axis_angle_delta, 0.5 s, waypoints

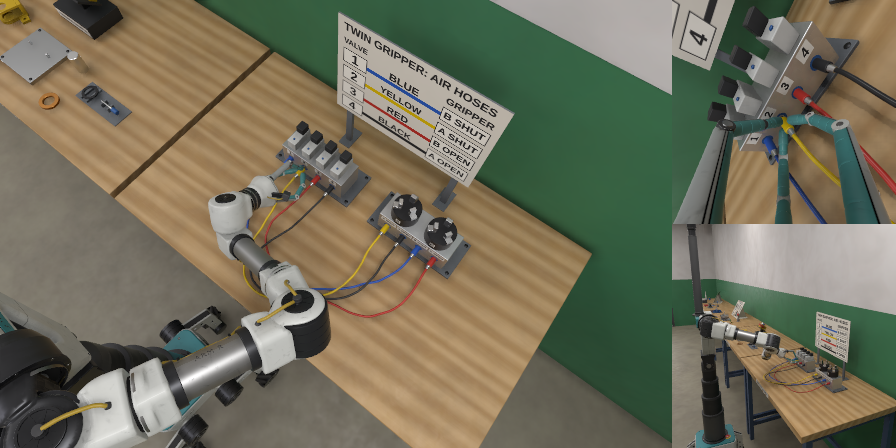R 700 9 932, 84 7 -53, -53 -5 -85, 10, tips 0 -9 198, 11 6 198, -11 6 198. Camera 319 -464 1998, 29 25 -92, 67 -74 1

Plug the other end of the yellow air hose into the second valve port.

position: 0.3 0.0 0.1; rotation: 0.19 -0.96 -0.22 0.2; gripper: 1.5; thumb: 0.0 -0.3 0.0; index: 0.2 0.2 0.0; middle: -0.2 0.2 0.0
